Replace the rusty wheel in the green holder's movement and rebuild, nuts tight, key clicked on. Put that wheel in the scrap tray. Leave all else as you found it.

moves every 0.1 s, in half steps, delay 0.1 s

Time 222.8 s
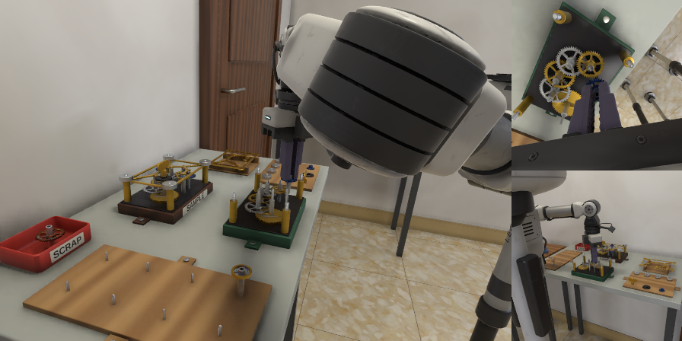C518 R516552397500600500588500548008e518503307

R500510500
R500510500
R500512500
R500512500
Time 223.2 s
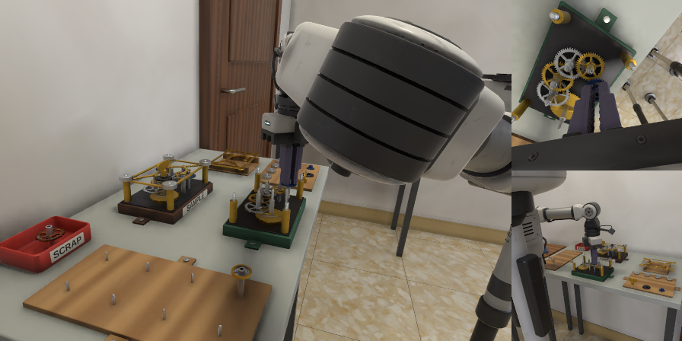C518 R516554397500600500588500548008e518504307

R501510502
R501510502
R501512502
R500512500
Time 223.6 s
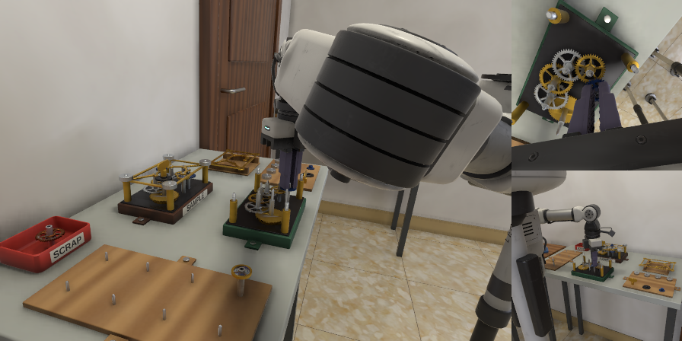C518 R516556397500600500588500548008e518505307

R501510502
hold
hold
R501502502500500500507
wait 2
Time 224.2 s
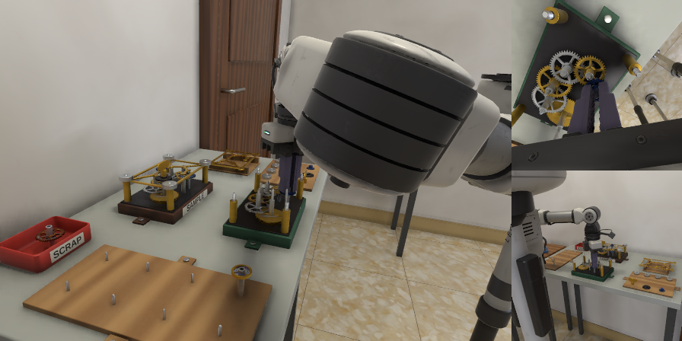C518 R516558397500600500588500548008e517506307

hold
hold
hold
hold
R500494500
